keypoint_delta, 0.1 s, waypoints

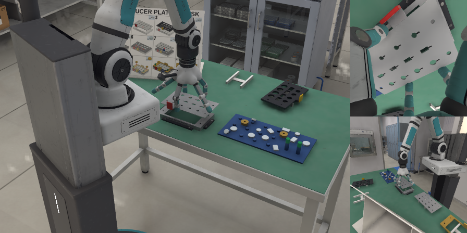R 34 852 1378, -2 100 1, 53 0 85, 118, tips 0 -63 149, 118 -39 123, 39 56 148, -39 56 148, -118 -38 124. Base. Camera 919, 0 56 83, 100 1 0

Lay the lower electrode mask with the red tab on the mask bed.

R486508500506499513490500487t500512500i501499499m497493500r503493500l499500500 B500500500
